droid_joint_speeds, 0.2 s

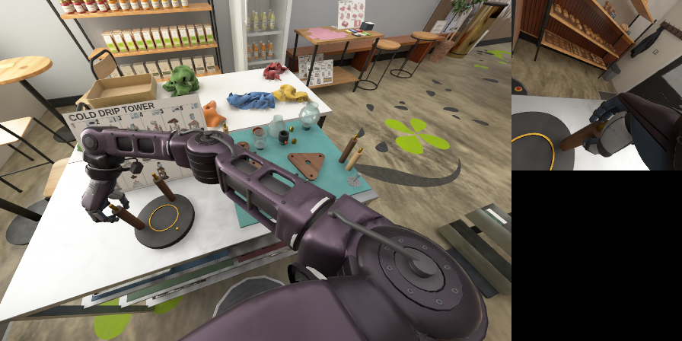R joints 81 -13 -84 43 114 -77 -74, 469 204 958, -1 0 -100, -57 82 1, 23, tips 13 20 105, 20 56 105, 5 56 106, -8 34 55, -18 33 50. Torso joints 679. Base. Head -28 52. Camera 119 -35 1394, 55 -29 -78, -46 -89 0

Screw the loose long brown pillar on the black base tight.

[0.01, 0.36, -0.12, 0.76, -0.16, 0.60, 0.92, 0.93, 0.004, 0.022, -0.006, -0.005, -0.003, -0.005, 0.000, -0.004, -0.005, 0.000, 0.000, 0.000, 0.004, 0.000, -0.005, 0.003, 0.000, 0.000, 0.00, 0.00, 0.00]
